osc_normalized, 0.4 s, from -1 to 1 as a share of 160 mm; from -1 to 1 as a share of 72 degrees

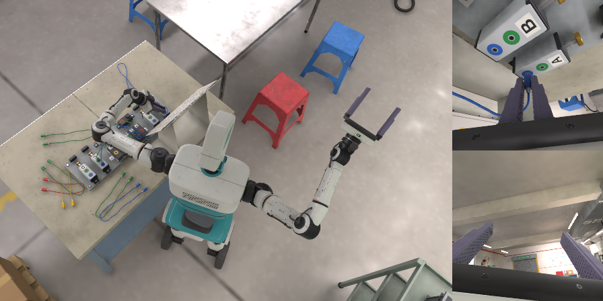R 382 -534 861, 74 -25 62, -13 -96 -23, 128. L 470 412 87, 34 -51 -79, 80 60 -4, 14. Base. Camera -581 -115 1995, 44 5 -90, 31 -94 10

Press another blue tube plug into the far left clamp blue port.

[0.000, 0.000, 0.000, 0.000, 0.000, 0.000, -1.00, -0.001, 0.007, -0.041, 0.004, 0.008, 0.000, 0.99, 0.000, 0.000, 0.000]
